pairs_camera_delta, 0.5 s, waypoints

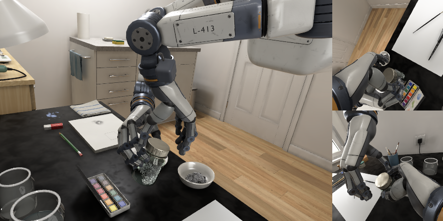R -28 95 495, 47 80 -38, -64 1 -77, 49, tips 11 14 124, 20 75 125, 4 81 126, -12 80 122, -28 71 109. L -7 70 477, -38 85 36, -89 -24 -38, 76, tips 18 -4 125, 21 -95 125, 4 -95 125, -12 -94 121, -28 -93 108. Camera 401, 11 -93 -36

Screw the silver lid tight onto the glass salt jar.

R: position x=+3 y=-1 z=-1 rotation rx=-0.3 ry=-0.3 rz=+0.0 grip=-15 thumb thumb_x=+6 thumb_y=+43 thumb_z=-13 index index_x=-1 index_y=-22 index_z=-5 middle middle_x=+1 middle_y=-16 middle_z=-3 ring ring_x=+0 ring_y=-7 ring_z=-1 little little_x=+0 little_y=+1 little_z=+0 | L: position x=+1 y=-3 z=-2 rotation rx=+0.1 ry=-0.1 rz=+0.1 grip=+10 thumb thumb_x=-7 thumb_y=+11 thumb_z=-2 index index_x=+0 index_y=+0 index_z=+0 middle middle_x=+0 middle_y=+0 middle_z=+0 ring ring_x=+0 ring_y=-2 ring_z=+0 little little_x=+1 little_y=-3 little_z=-2
